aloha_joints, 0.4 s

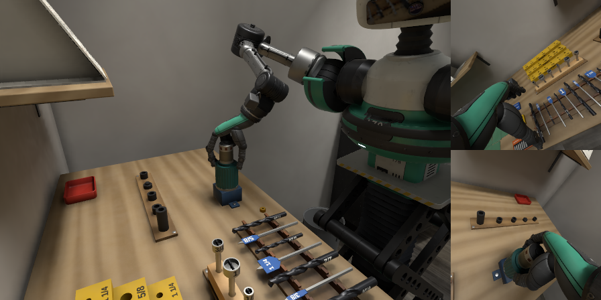R joints 136 50 -127 135 70 -87 132, 428 -187 968, 8 8 -99, 67 -74 -1, 54, tips 17 12 124, 23 81 125, 6 80 125, -9 41 57, -22 41 51. L joints 60 104 -26 133 94 -73 37, 391 325 1103, 0 0 -100, -100 0 0, 96, tips 15 12 123, 21 -106 124, 4 -106 125, -13 -107 122, -28 -104 102. Torso joints 236. Base. Camera 699 367 1247, -41 -84 -37, -90 44 -2
[1.048, 1.824, -0.453, 2.322, 1.634, -1.276, 0.652, 1.00, 0.015, 0.012, 0.123, 0.021, -0.106, 0.124, 0.004, -0.106, 0.125, -0.013, -0.107, 0.122, -0.028, -0.104, 0.102, 2.373, 0.867, -2.210, 2.354, 1.221, -1.522, 2.302, 0.56, 0.017, 0.012, 0.124, 0.023, 0.081, 0.125, 0.006, 0.080, 0.125, -0.009, 0.041, 0.057, -0.022, 0.041, 0.051, 0.236, 0.000, 0.000, 0.000]

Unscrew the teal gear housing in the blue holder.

[1.050, 1.828, -0.457, 2.323, 1.636, -1.273, 0.650, 1.00, 0.015, 0.012, 0.123, 0.021, -0.106, 0.124, 0.004, -0.106, 0.125, -0.013, -0.107, 0.122, -0.028, -0.104, 0.102, 2.312, 1.318, -2.166, 2.410, 1.136, -1.047, 1.182, 0.39, 0.020, 0.065, 0.104, 0.021, 0.051, 0.118, 0.006, 0.053, 0.116, -0.010, 0.043, 0.057, -0.021, 0.041, 0.051, 0.236, 0.000, 0.000, 0.001]
